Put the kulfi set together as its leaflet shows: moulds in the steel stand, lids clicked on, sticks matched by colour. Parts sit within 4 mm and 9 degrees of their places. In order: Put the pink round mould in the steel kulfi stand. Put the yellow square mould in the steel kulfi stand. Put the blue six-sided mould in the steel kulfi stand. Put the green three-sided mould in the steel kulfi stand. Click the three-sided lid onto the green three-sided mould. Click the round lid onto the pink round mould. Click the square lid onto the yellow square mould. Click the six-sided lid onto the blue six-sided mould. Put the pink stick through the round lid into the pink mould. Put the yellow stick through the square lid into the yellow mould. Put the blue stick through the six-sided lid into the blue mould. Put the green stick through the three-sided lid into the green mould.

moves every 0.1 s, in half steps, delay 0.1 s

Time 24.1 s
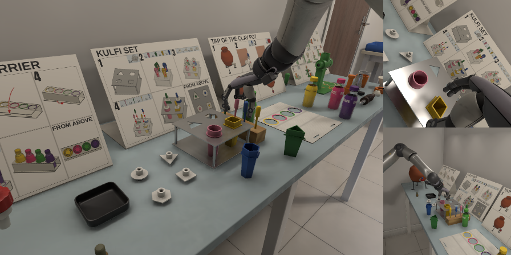C527 R534566398501600501418500557055t513505604i520573605m505573606r492534554e546481327

R521528365498464502500r500500501
R517526387498470502500
R512518421498478500500
R507510454
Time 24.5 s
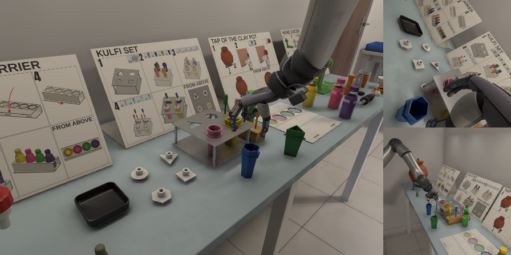C527 R537571380500600500409500541055t513505605i520573606m505573606r492534555e548475322

hold
hold
R500500496500500500500
hold
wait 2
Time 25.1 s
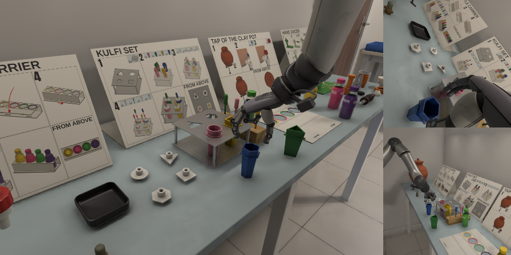C527 R538571377500600500408500539055t513505605i520573606m505573606r492534555e548475321

R500506496500502500500t500505500i500496500m500495500
R503516494500504500500
R503526494500506500500t500505500i500496500m500495500
R503532494t499505500i500495500m500495500
R502530496500504500500i500495500m500494500
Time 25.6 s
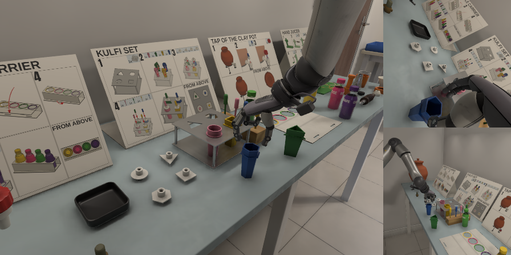C527 R538574377500600500409500541045t513510605i520568606m505567606r492534555e548476323

R500524496t500504500i500495500m500494500
R500518498t500504500i500495500m500494500
R500512498t500504500i500495500m500494500
Rt500499500i500494500m500500499
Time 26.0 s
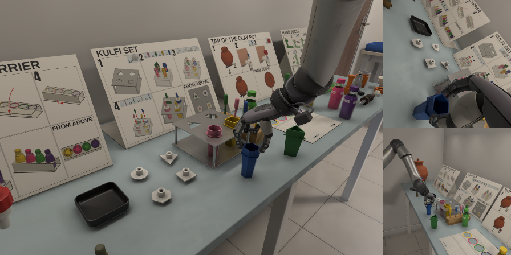C527 R538578377500600500409500542035t513514605i520562606m505561606r492534555e548477325

Rt500503500i500498500m500498499
Rt501509498i500497499m500496498r500500499
Rt501516497i500496498m500493498r500500497
Rt501516497i499494498m499493498
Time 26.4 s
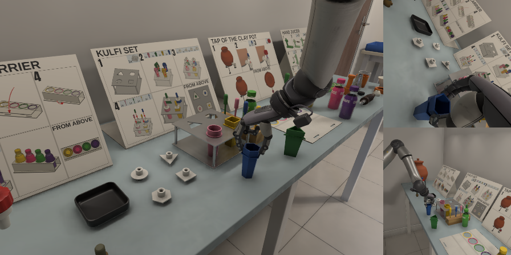C527 R538579377500600500409500542033t513514604i520560605m506560605r492534555e548478325

Ri499493499m499492498r500500498
R500494498r500500498
R500474498502502500500r500500498
R500448498r500500498
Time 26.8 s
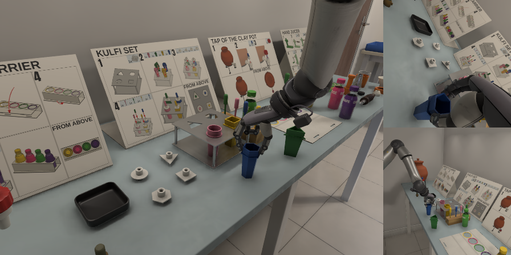C527 R538579377500600500409500542032t513515604i520560605m505560605r492534551e548477324

R498410500502506500500
R498380504500508500500r500500498
R487368525500514500500
R477374552500516500500
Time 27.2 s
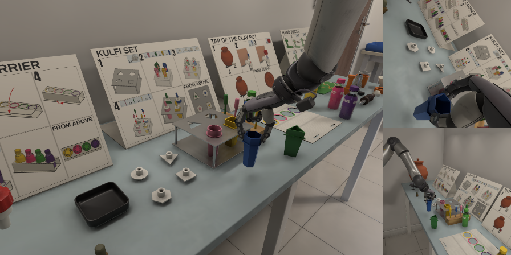C527 R538565377500600500411499545032t513515604i520560605m505560605r492534549e548471314

R463402587500520500500m500492498r500501499
R452430614500520500500
R447454629500522500500
R442466637500520500500r500501499e482558579
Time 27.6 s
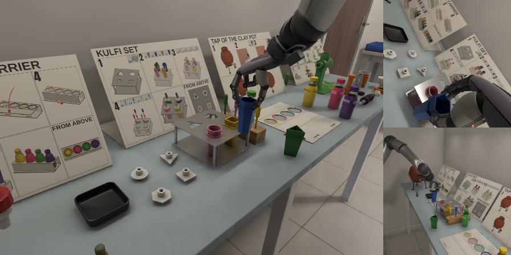C527 R532550391500600500416500554032t513515604i520560605m505560605r492535548e544475316

R442470637500520500500e487568587
R442476637502520500500e495578594
R447496629502522502500
R452522616502522502500
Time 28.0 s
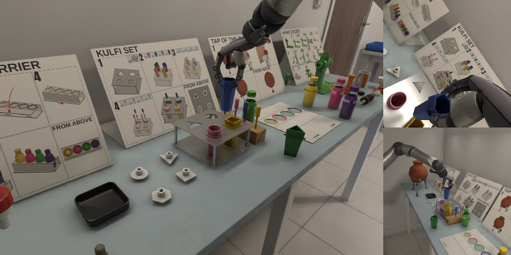C527 R523545412501600500422501563032t513515604i520560605m505560605r492536547e542486330

R468544581502518502500
R481556546502512502500
R494544520
hold
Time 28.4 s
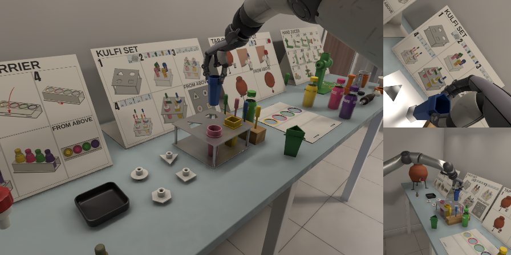C527 R518552425500600500428500569032t513515604i520560605m505560605r492536547e542497338

hold
hold
hold
hold
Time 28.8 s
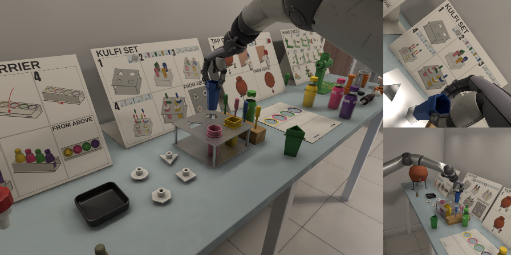C527 R518554426500600500428500570032t513515604i520560605m505560605r492536547e542497339

R500508496
R500520496502500498500
R500540496
R500558498
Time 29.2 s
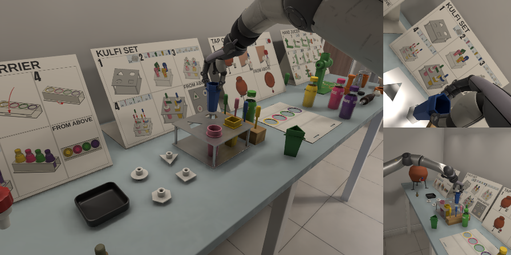C527 R518557426500600501428500570032t513515604i520560605m505560605r492536547e542498338

R500574498
R500582498
R502580498
R502570498
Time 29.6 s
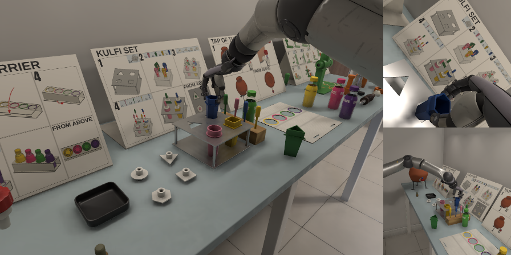C527 R518569426501600501428500570032t513515604i520560605m505560605r492536547e541503340

R502552498e507520515
R500536498
hold
R500508498
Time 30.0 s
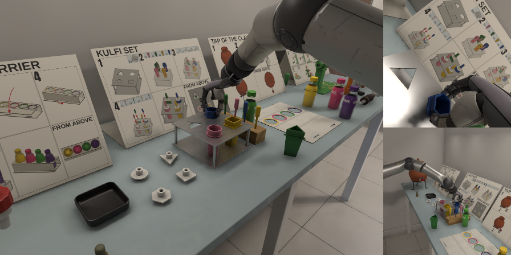C527 R518577426500600501428500570032t513515604i520560605m505560605r492536547e542505342

Rt500515497m500492497
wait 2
R500498498t500507499i500497499m500496499
R500496498t501500500i500501500m500500501
R500494498t500499500i500502500m500501500
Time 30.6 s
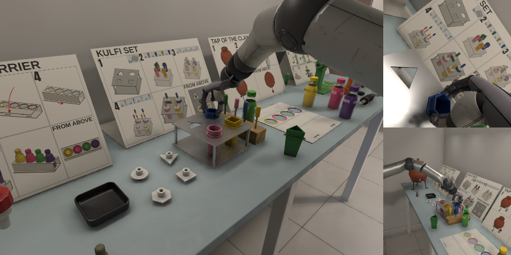C527 R518577426500600501428500570034t512514604i520561605m505560606r492536547e542505342

R500490496t500498500i500503500m500503500
R500474496t500497500i500504500m500504500
R502454496500496500500t500493500i500509500m500509500r500499502
R515434491500484500500t500493500i500510500m500510500r500499504
